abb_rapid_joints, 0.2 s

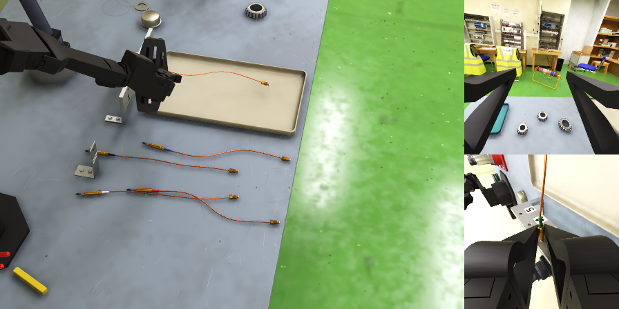R joints 51 26 105 78 57 161, 231 0 73, -44 75 -49, 5 -53 -85, 7. L joints 90 -87 164 -90 91 -100, 264 476 270, 100 1 0, 1 -100 5, 66. Camera 757 -1155 1169, -19 65 -74, 95 30 2
T_ROB_R: MoveAbsJ [50.6,26.0,105.2,78.0,56.7,160.6], vmax, fine, tool0;
T_ROB_R: g_MoveTo 6.7;
T_ROB_L: MoveAbsJ [90.1,-86.6,164.2,-90.4,90.9,-99.8], vmax, fine, tool0;
T_ROB_L: g_MoveTo 66.0;

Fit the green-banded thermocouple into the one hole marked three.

T_ROB_R: MoveAbsJ [50.2,28.0,102.3,75.7,60.6,162.0], vmax, fine, tool0;
T_ROB_R: g_MoveTo 0.0;
